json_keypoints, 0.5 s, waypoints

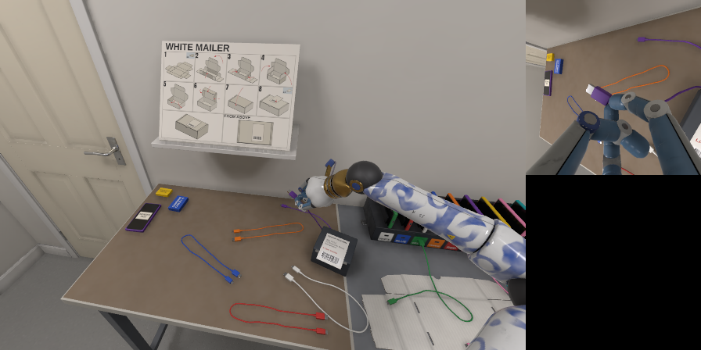R 586 145 224, 45 52 -73, -37 -63 -68, 10, tips 0 28 101, 6 -1 143, -6 0 143. Base. Camera 26 166 721, 79 13 -60, 17 -99 0
{"arm": {"points": [531.9, 83.3, 311.1, 591.9, 154.9, 234.2, 580.5, 135.7, 213.5], "thumb": [0.0, 27.5, 100.7], "index": [6.4, -0.5, 143.2], "middle": [-5.6, 0.2, 143.3]}, "base": [0.0, 0.0, 0.000]}

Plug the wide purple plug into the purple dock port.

{"arm": {"points": [524.1, 62.4, 422.5, 609.7, 113.4, 354.8, 600.2, 104.8, 339.3], "thumb": [0.0, 27.5, 100.8], "index": [-2.1, -1.3, 138.6], "middle": [1.8, -1.5, 140.4]}, "base": [0.1, 0.0, 0.000]}
